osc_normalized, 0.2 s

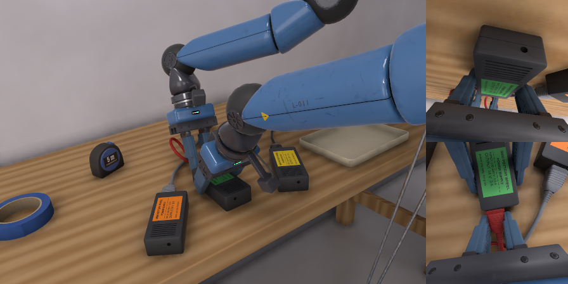R 441 -265 23, -14 38 -91, 85 52 9, 26. L 411 -198 19, 31 -50 -81, 85 53 0, 62. Base. Camera 379 373 363, 5 -91 -42, -100 -1 -9

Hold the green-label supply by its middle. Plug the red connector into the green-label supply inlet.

[0.000, 0.000, -0.005, -0.008, 0.004, -0.002, -0.06, 0.000, 0.000, 0.000, 0.000, 0.000, 0.000, -0.83, 0.000, 0.000, 0.000]
